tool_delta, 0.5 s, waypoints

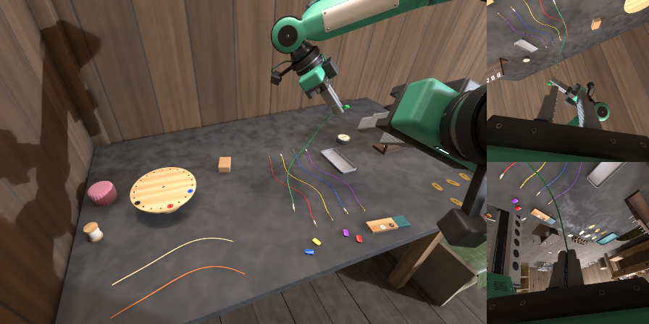R 224 265 550, 62 77 -17, 34 -7 94, 2. L 186 179 297, -14 53 84, -89 -44 13, 29. Camera 540, -1 61 79, 100 2 0

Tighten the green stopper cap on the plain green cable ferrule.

R560595531493526428498 L500500474500500482500
